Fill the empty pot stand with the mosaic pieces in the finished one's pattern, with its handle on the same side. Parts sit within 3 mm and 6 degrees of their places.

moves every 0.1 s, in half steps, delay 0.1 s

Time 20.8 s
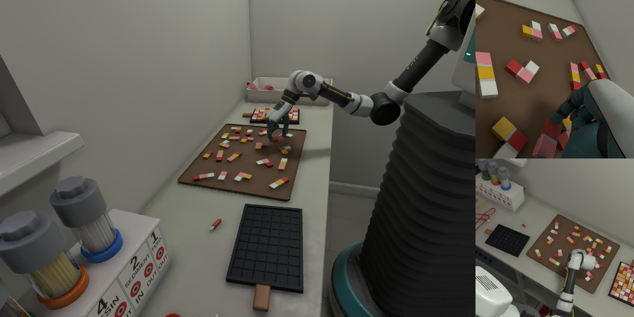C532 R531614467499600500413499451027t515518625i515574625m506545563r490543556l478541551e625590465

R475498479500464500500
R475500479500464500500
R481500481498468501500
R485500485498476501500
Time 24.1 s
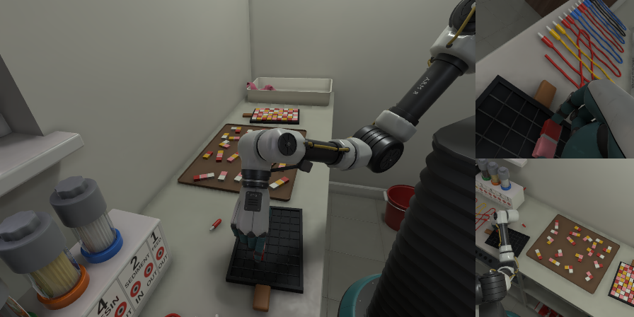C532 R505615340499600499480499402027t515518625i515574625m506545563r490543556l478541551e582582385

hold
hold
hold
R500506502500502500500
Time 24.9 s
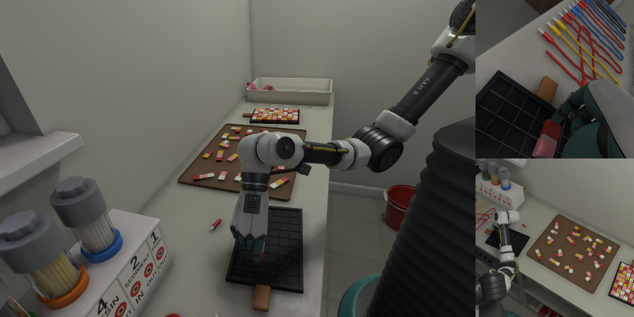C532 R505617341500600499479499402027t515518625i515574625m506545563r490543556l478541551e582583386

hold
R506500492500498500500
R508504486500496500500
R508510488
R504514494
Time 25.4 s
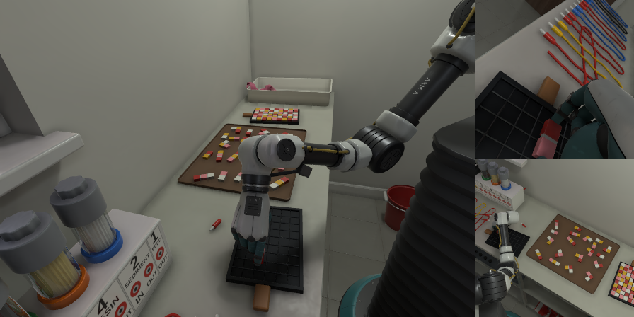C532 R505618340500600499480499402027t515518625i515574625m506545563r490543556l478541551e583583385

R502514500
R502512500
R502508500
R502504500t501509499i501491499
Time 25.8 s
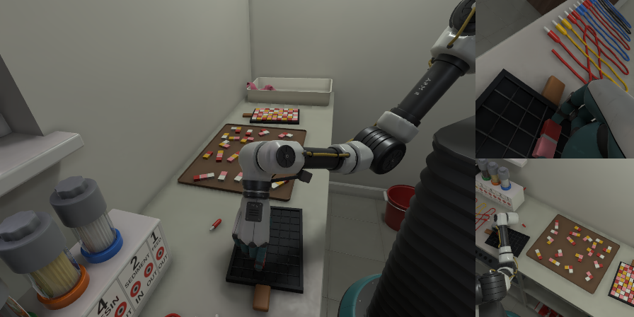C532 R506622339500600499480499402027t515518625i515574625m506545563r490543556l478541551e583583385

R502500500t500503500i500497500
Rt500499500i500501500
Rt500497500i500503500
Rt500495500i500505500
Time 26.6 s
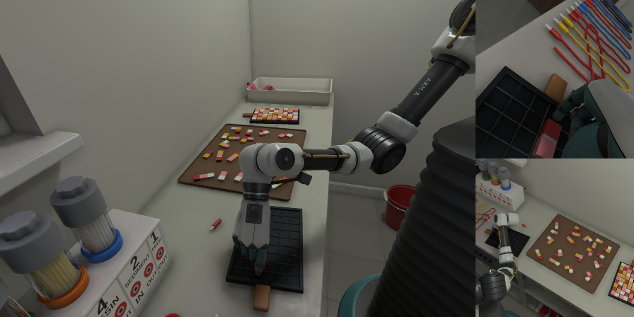C532 R506623339500600499480499402036t515512625i515581626m506543567r490541559l478541553e583583385

Rt500501500m500501504r500500504l500500503
Rl500500502
Rr500500502
Rm500500501r500500502
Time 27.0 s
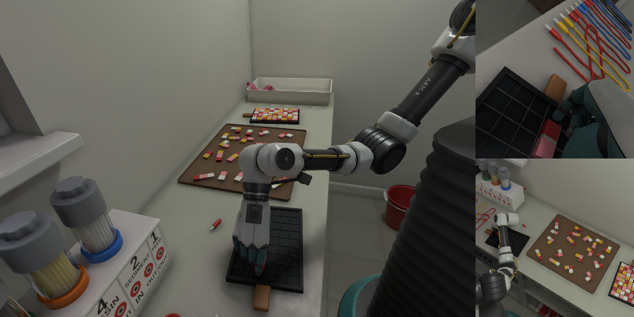C532 R506623339500600499480499402035t515513625i515581626m506544574r490541565l478540558e583583385

Rl500500501
R502490500r500499501
R504480500
R502472500
R502468502500502500500l501499501
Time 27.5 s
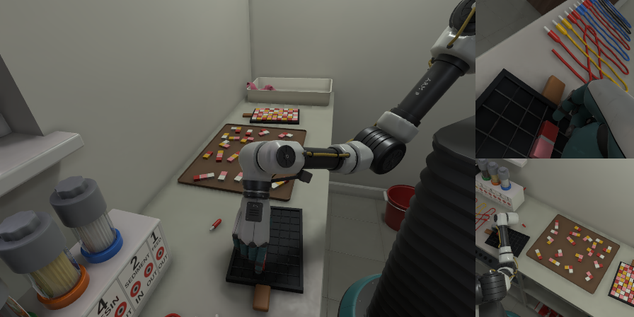C532 R506620339500600499480499402034t515513625i515581626m506544574r490540566l478540559e583583385

R502472508500508500500t500497500i500503500
R502482514500516500500
R504490524500524498500
R502492532500532498500
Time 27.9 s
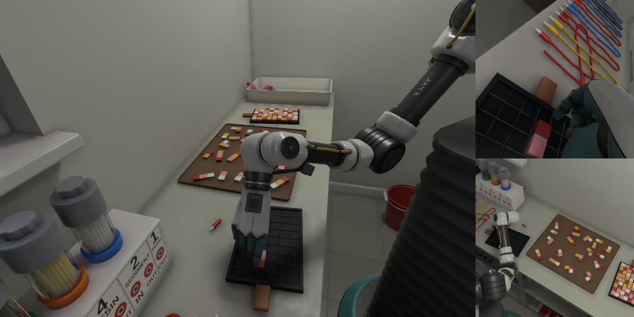C532 R506617341500600499473499404038t515511625i515583626m506544574r490540566l479539560e584584386

R502492538498538498500
R502492540500540500500
R504492540500540500500
R504492540500542498500
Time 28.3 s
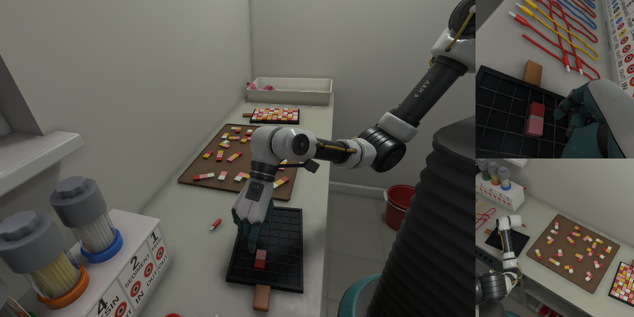C532 R506615349500600498449499414038t515510625i515584626m506544574r490540566l479539560e588587392

R502492542498542498500
R502492542498540498500
R502492544500540500500
R502492544500540500500
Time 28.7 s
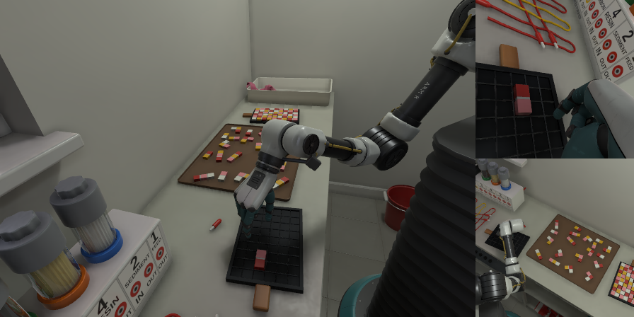C532 R506615357501600496427499432038t515510625i515584626m506544574r490540566l479539560e593590398

R502492544500540500500
R502492544498540498500
R504494546498540498500
R502492546498540500500
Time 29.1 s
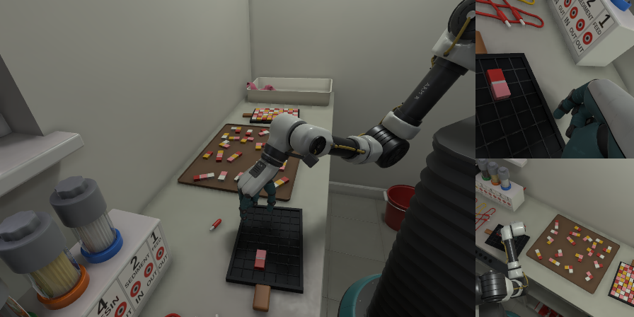C532 R506614367501600495411499455038t515510625i515584626m506544574r490540566l479539560e598592403

R502492546500540500500
R502492546500540500500
R504492548498540500500
R504492550498540500500
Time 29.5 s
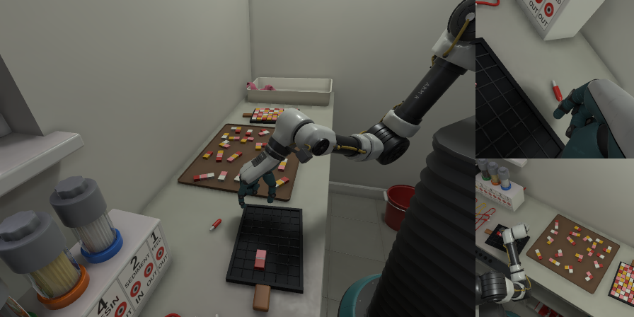C532 R506612377499600494401498485038t515510625i515584626m506544574r490540566l479539560e601592409

R502492550498540500500
R502494550498540500500
R502494550498540500500
R504494552498540500500
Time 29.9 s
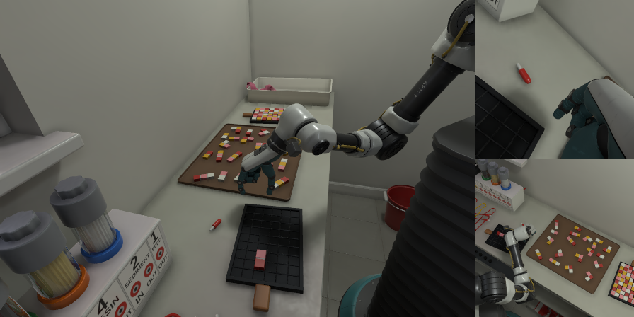C532 R506612387498600492401499510038t515510625i515584626m506544574r490540566l479539560e602592413

R502492554500540500500
R502494554500540500500
R502494556498542500500
R502494558498540502500
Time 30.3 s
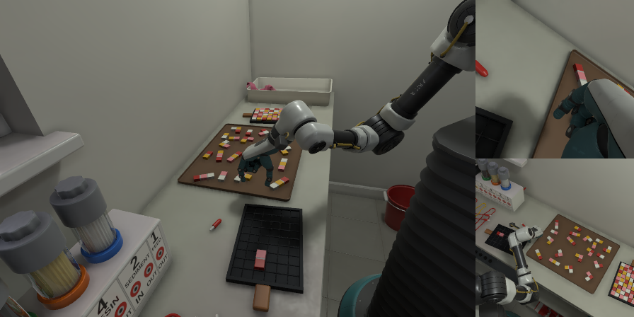C532 R506611398495600492407499537038t515510625i515584626m506544574r490540566l479539560e602591418

R502494560498540502500
R504496560498540502500
R504496562498540502500
R502494562500540502500
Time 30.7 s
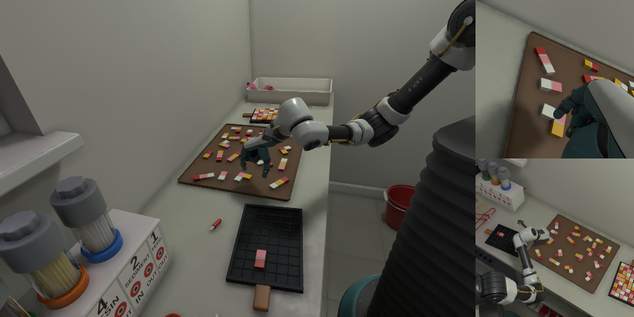C532 R506611410492599492421499562038t515510625i515584626m506544574r490540566l479539560e602588425

R502494566500542502500
R502496566498542502500
R504498570498540502500
R502498572498540502500
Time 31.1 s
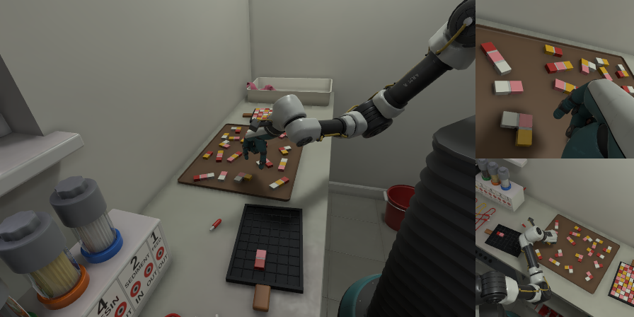C532 R506610423488599493442499582038t515510625i515584626m506544574r490540566l479539560e600584433

R502498574500540502500
R502498576500540502500
R504500582500540504500
R504500586500540504500
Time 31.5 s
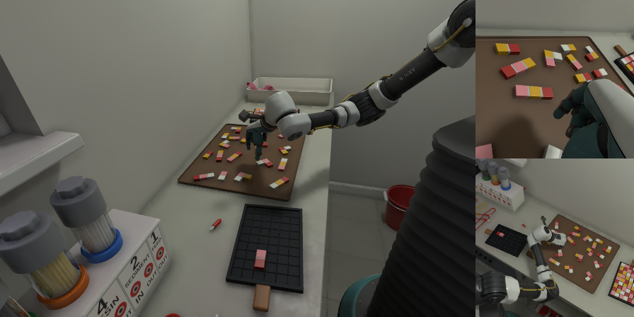C532 R506611439485599496467499594038t515510625i515584626m506544574r490540566l479539560e598578441

R504502592500540504500
R502502598500540504500
R502504604500538504500
R502504608500538506500
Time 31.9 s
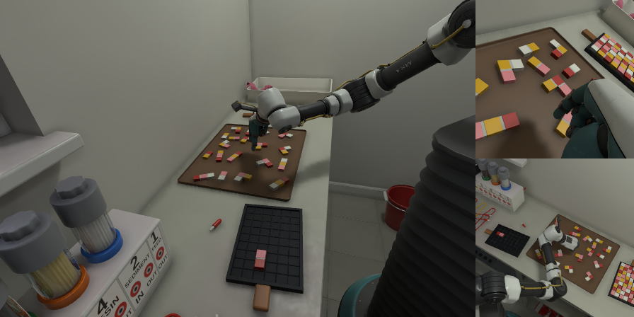C532 R506612459482598500494499600038t515510625i515584626m506544574r490540566l479539560e597570450

R502506610502536506500
R504506610502532506500
R504508610502528504500
R504508610502526504500
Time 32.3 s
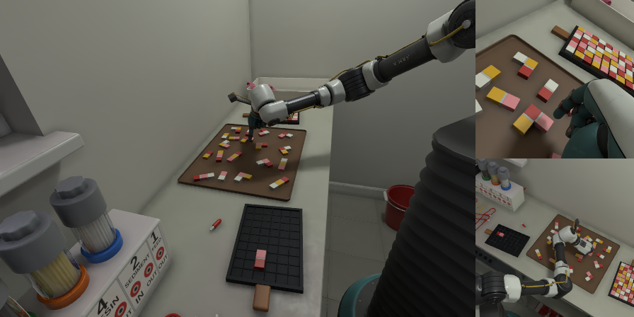C532 R506614481479598505518499598039t515510625i515584626m506544574r490540566l479539560e594563455

R502508600502520504500
R502506582502514504500
R504504560502510504500
R504500538
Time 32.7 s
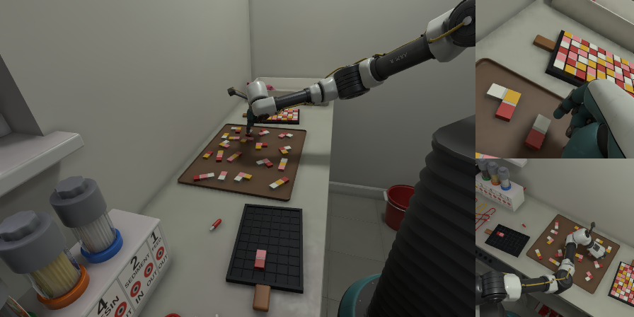C532 R506616501477597508531499595039t515510625i515584626m506544574r490540566l479539560e590560454

R502498518
R502496506
hold
hold
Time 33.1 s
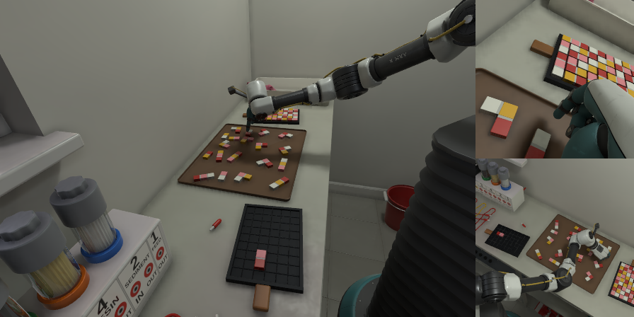C532 R506617505477597509532499595039t515510625i515584626m506544574r490540566l479539560e588560453

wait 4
R502494496
hold
hold
R504496498
R504498498
R498506496502502502500
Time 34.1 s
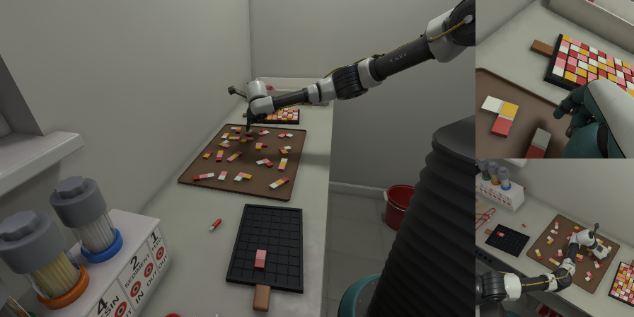C532 R506617505477597509532499595039t515510625i515584626m506544574r490540566l479539560e588560453

R494518496
R494522494
R500520496
R502514496
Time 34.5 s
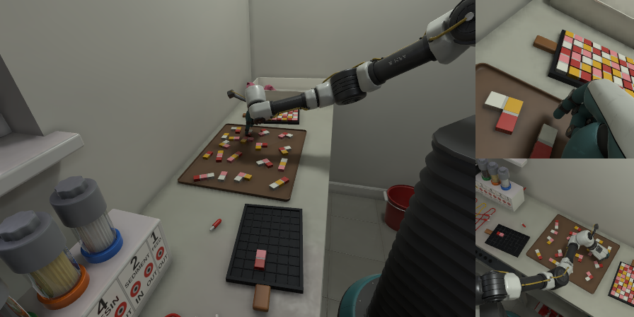C532 R505621504476597510533498594039t515510625i515584626m506544574r490540566l479539560e585563448

R504512498
R504506498
R504502498
R504500498
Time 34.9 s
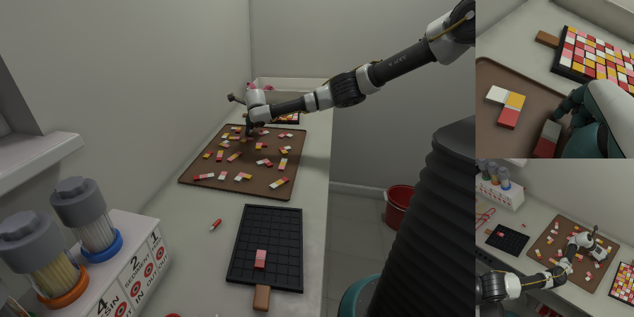C532 R505624504476597510533498594039t515510625i515584626m506544574r490540566l479539560e584564446

hold
hold
Rt500505500i500496500
hold
Ri500496500
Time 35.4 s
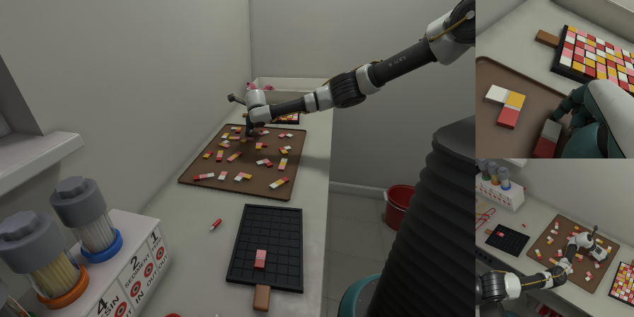C532 R505624504476596510533498594038t515510625i515583626m506544574r490540566l479539560e584564446

Rt500504500i500495500
Rt500504500i501494500
Ri501494500
Rt500504500i500494500
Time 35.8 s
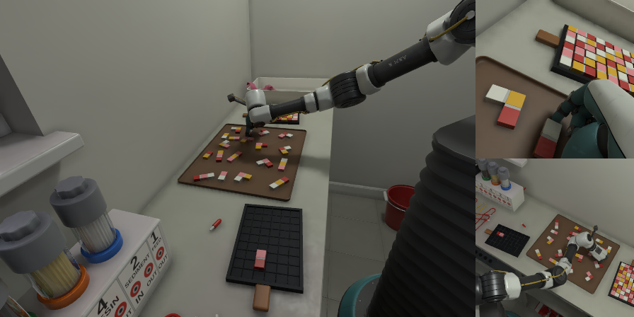C532 R505624504476597510533499594031t515514625i515577626m506544574r490540566l479539560e584564446

Rt500505500i500494500
Rt500504499i500496499
Rt500508499i501493498m500500498r500501498l500501498
Rt500513498i501489497m500500497r500500497l501500497
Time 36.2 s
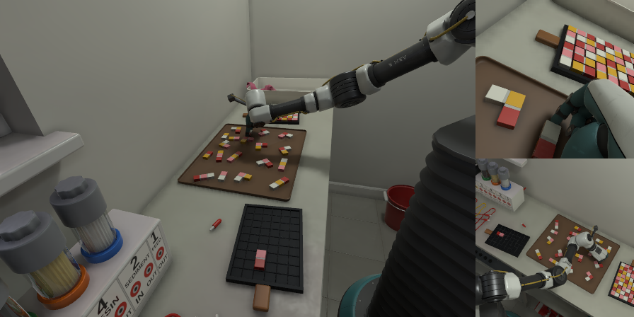C532 R505624504476597510533498594029t515515625i515573626m506544574r490540566l479539560e584564446

Rm500500497r500500497l501500497
Rt500514498i501489498m500500497r500500497l501500497
Rt500513498m500500497r500500497
Rm500500497r500500497l500500498
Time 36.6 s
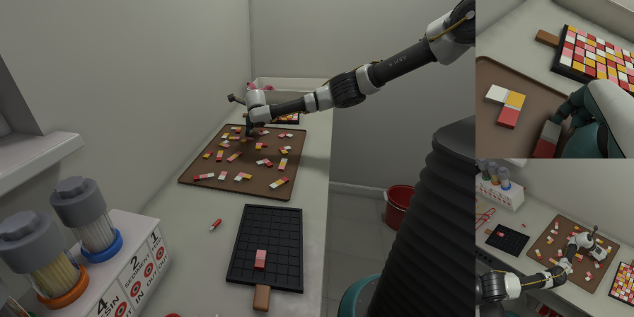C532 R505624504476597510533498594028t515515624i515572625m506544570r490540562l479539556e584564446

Rm500500497r500500497l500500498
hold
Rm500500497r500501497l500501498
R502490498
R502480498m500500497l500501498
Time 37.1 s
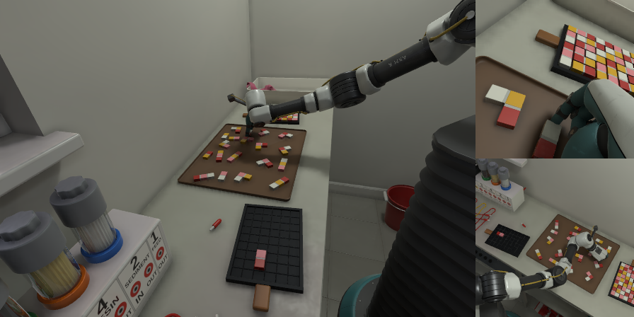C532 R505624504476597510533498594027t515516624i515572625m506544566r491540558l479540553e584564446

R502468496m500501498r499501499
R504460492
R502462476500496500500
R500468456500492500500m500501499r500501499l500501499
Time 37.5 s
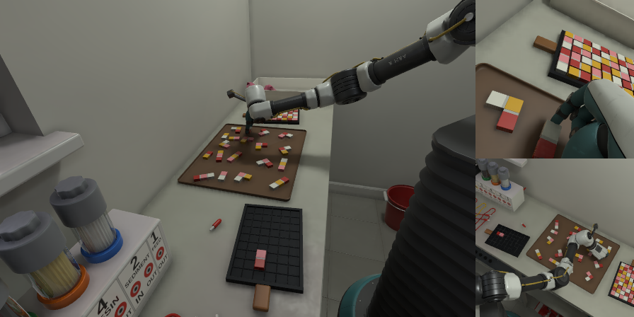C532 R505619503476596510533498594028t515516624i515572625m506545563r490541557l479541551e586563449

R500478432500488500500
R498480410500484500500
R496482394500476500500
R494484388498472500500
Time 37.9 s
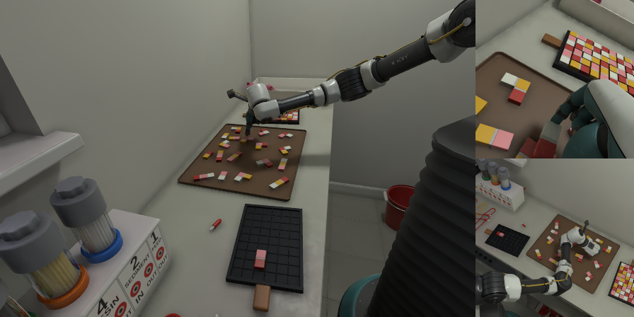C532 R504615489475596508524498597028t515516624i515572625m506545563r490542556l478542551e591562454

R494486388498468500500
R494486392498464500500
R496488394500460500500
R496488400500460500500
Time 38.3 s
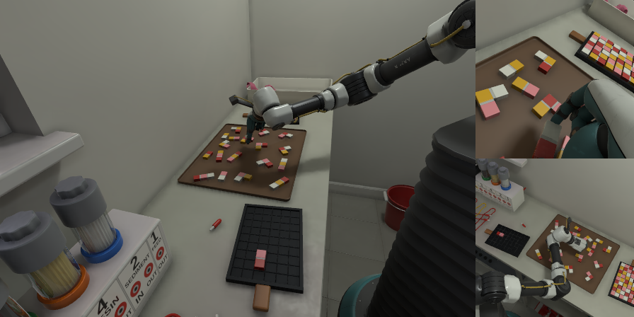C532 R503612464474596501497498600028t515516624i515572625m506545562r490542556l478542551e597567453

R496492408500460500500
R494492414500460500500
R496494420500460500500
R496494422498460500500
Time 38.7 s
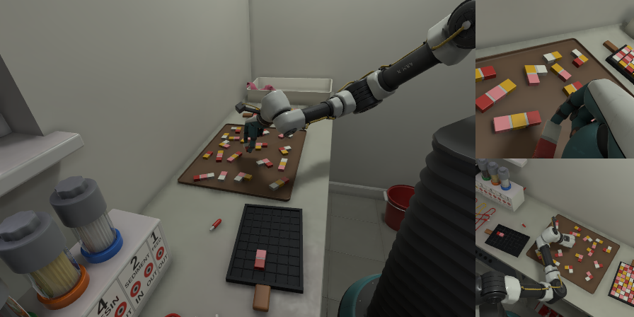C532 R502611448474597495473498596028t515516624i515572625m506545562r490542556l478542551e599571450

R496496426498460500500
R496494430500460500500
R496496432500460500500
R496496434500460500500
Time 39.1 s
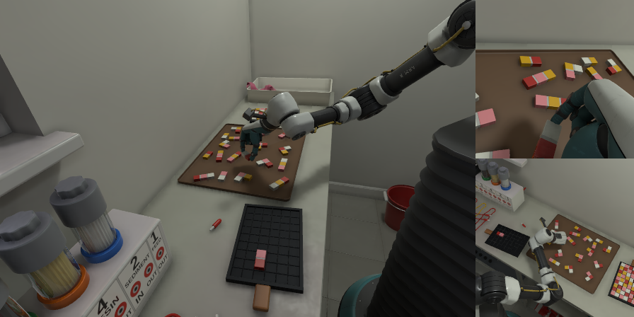C532 R501611434477597488448498585028t515516624i515572625m506545562r490542556l478542551e601575446

R496498438500460500500
R496498440500460500500
R496498442498460500500
R496498442498460500500
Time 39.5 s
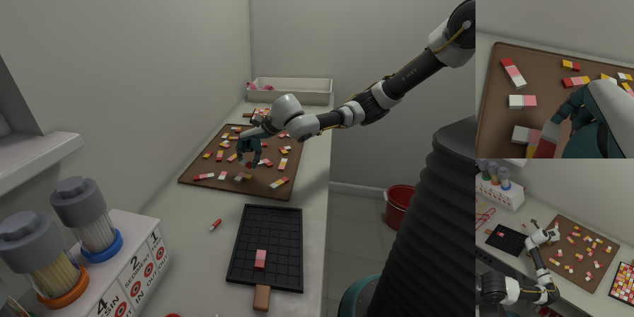C532 R500611421482597482426498567028t515516624i515572625m506545562r490542556l478542551e602579443

R496498442500460500500
R496500444500460500500
R496500446500460502500
R498500448498460502500
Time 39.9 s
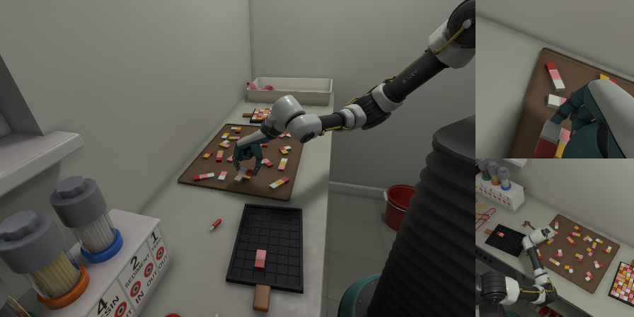C532 R499611410487597478410498544028t515516624i515572625m506545562r490542556l478542551e602581440

R498500450498460500500
R496500450500460500500
R496500450500460500500
R496500450500460500500
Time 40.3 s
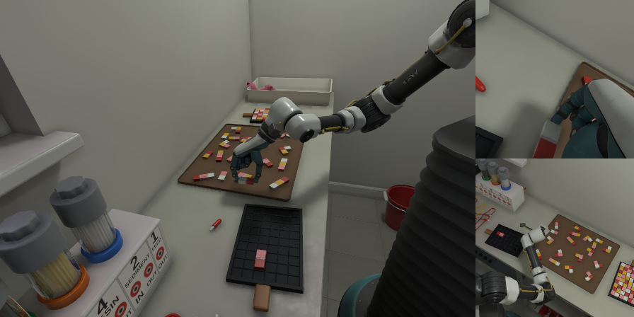C532 R499612400494597475402498518028t515516624i515572625m506545562r490542556l478542551e601582437

R496500452500460500500
R498502452500460500500
R498502454500460500500
R498500454500460500500
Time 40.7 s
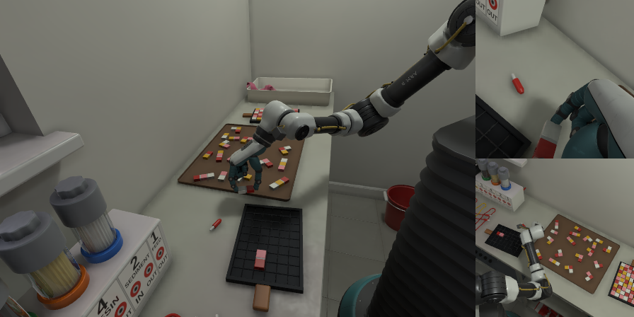C532 R498613390501597474401498490028t515516624i515572625m506545562r490542556l478542551e597583433

R496500456500460500500
R496502456500460500500
R498502456500460500500
R498502456500460500500
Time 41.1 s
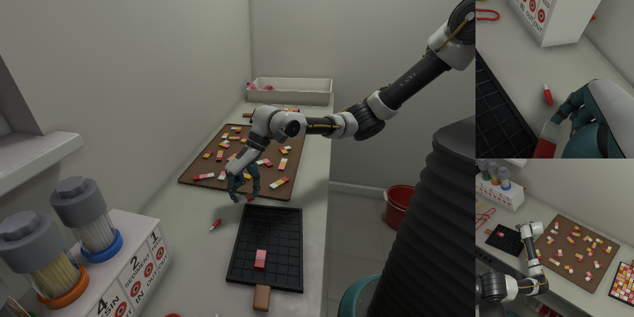C532 R497614381508597475407499463028t515516624i515572625m506545562r490542556l478542551e592583427

R498500458500462500500
R498500458500460500500
R498500458500460500500
R498502458500460500500
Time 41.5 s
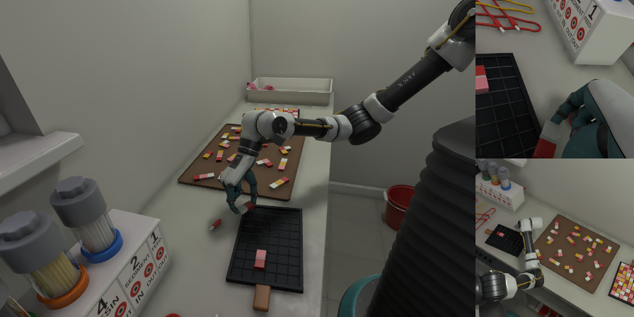C532 R497615373515597479421499439028t515516624i515572625m506545562r490542556l478542551e585582419

R498502460500460500500
R498500460500460500500
R500500460500460502500
R500500460498460502500
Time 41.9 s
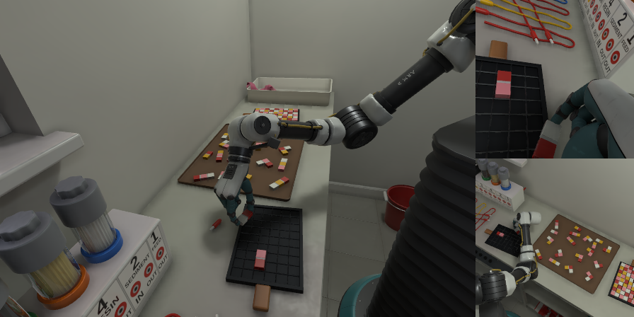C532 R496616365521596484441499419028t515516624i515572625m506545562r490542556l478542551e578579410

R500500460500460500500
R498500462500462500500
R500500464500464500500
R502498470500470500500
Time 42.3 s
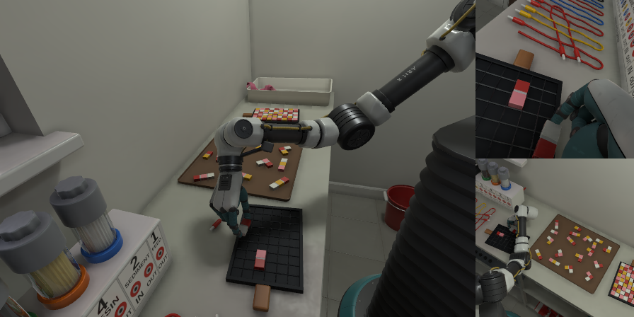C532 R496617358524596489465498406028t515516624i515572625m506545562r490542556l478542551e570573399

R502496478500476500500
R502498486500484500500
R502498494500492502500
hold
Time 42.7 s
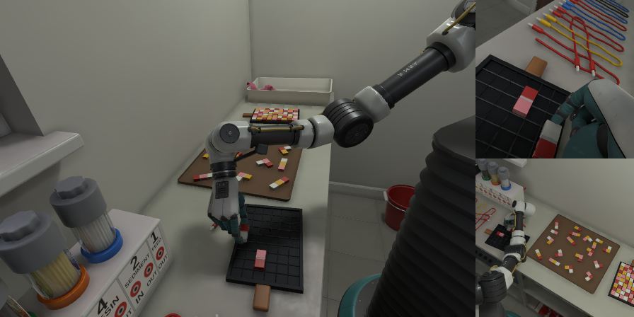C532 R496618354526596493479498402028t515516624i515572625m506545562r490542556l478542551e564566392

hold
hold
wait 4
R502498498
R502502498502500500500
